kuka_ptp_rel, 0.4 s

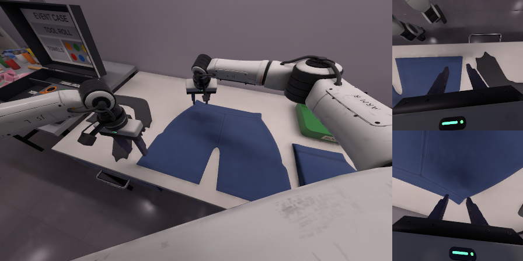R joints 84 24 -95 67 -114 69 -117, 670 -185 905, 39 -11 -91, 24 97 -1, 55. L joints 86 35 -95 103 -95 84 -138, 445 138 909, 0 0 -100, 43 90 0, 55. Torso joints 398. Base. Head -15 52. Camera 143 -20 1360, 59 -16 -79, -26 -97 0

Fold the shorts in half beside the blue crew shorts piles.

R: PTP_REL {A1 -2.74, A2 -5.88, A3 -0.48, A4 -13.55, A5 -2.29, A6 -6.59, A7 -2.35}
L: PTP_REL {A1 -2.11, A2 -2.08, A3 -1.37, A4 -0.76, A5 -2.52, A6 -2.09, A7 -2.74}
